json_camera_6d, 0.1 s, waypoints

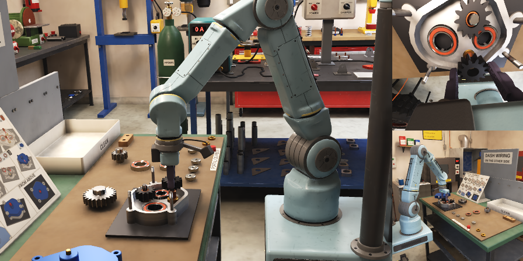R -61 127 1168, 2 95 30, -1 -30 95, 50. Base. Camera 563, -3 -95 -30
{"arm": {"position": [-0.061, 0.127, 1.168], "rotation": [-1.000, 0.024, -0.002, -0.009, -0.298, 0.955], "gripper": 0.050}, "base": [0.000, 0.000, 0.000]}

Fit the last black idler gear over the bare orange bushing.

{"arm": {"position": [-0.061, 0.129, 1.170], "rotation": [-1.000, 0.025, 0.009, 0.001, -0.296, 0.955], "gripper": 0.040}, "base": [0.000, -0.001, 0.000]}
